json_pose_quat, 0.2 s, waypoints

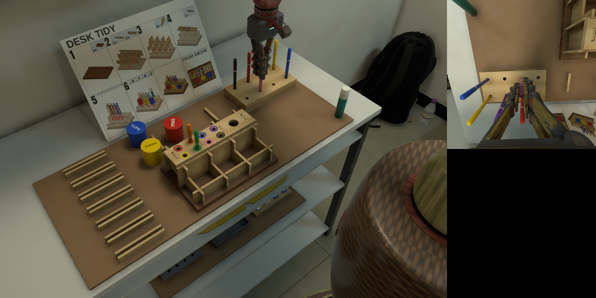R 581 -360 903, 0 0 -100, 37 93 0, 7. Base. Camera 182 521 1604, 35 -58 -74, -86 -51 -1
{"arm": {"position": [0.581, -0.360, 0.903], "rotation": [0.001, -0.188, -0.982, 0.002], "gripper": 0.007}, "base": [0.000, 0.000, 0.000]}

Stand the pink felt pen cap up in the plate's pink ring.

{"arm": {"position": [0.582, -0.355, 0.957], "rotation": [-0.001, -0.188, -0.982, -0.002], "gripper": 0.000}, "base": [0.000, 0.001, 0.000]}
